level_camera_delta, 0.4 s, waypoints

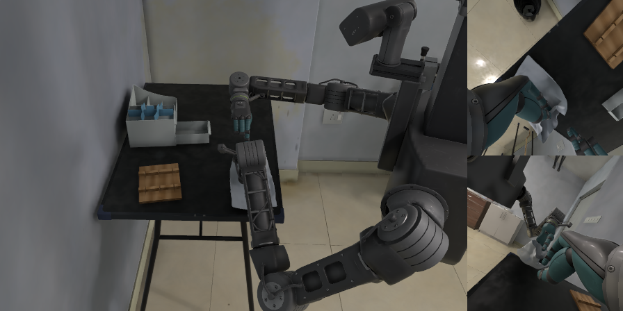R 56 833 1156, 9 83 -55, -5 -54 -84, 5, tips 15 32 124, 15 61 125, 6 43 74, -10 40 66. L 56 834 1043, 9 27 96, 3 -96 27, 0, tips 15 -41 125, 21 -52 126, 2 -46 125, -12 -46 122. Base. Camera 1737, 1 61 79, 100 -2 0

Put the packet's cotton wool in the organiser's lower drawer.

R500503505500501499501t500500500i500500500m500500500r500500501 L500532495470501503500t502485494i499511496m502503498r500500500 B500500500
